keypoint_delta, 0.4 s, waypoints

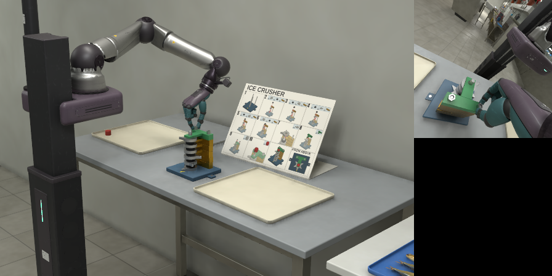R -44 652 2241, 0 100 0, -88 0 -47, 2, tips 16 35 124, 16 58 125, 7 45 63, -10 43 56, -22 42 51. Base. Camera 813, 0 30 95, 100 0 0

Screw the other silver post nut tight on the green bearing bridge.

R501501500497499484503499515t501517494i503484494r499500499l501500500 B500500500
